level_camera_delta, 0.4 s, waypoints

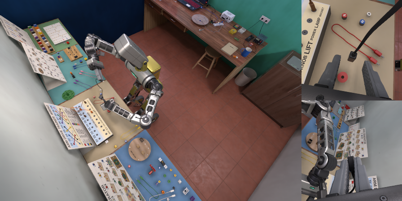R -274 762 553, 37 35 -86, -34 -81 -47, 11. L -308 1106 544, -40 77 49, 78 0 63, 40. Base. Camera 1245, 7 88 47, 100 -8 0

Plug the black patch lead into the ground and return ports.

R500500500500500500489 L492501508499501500500 B500500500
